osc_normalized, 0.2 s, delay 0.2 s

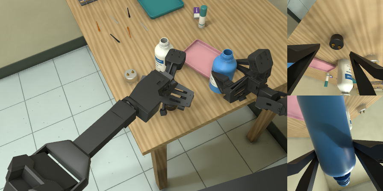R 461 -196 154, 91 32 -27, -33 94 2, 62. L 451 -33 82, 28 -23 -93, 65 76 1, 66. Camera 58 99 772, 53 -7 -85, -27 -96 -8

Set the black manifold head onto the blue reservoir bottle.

[0.000, 0.000, 0.000, 0.000, 0.000, 0.000, -0.69, 0.025, -0.010, -0.053, -0.004, -0.004, -0.004, -1.00]
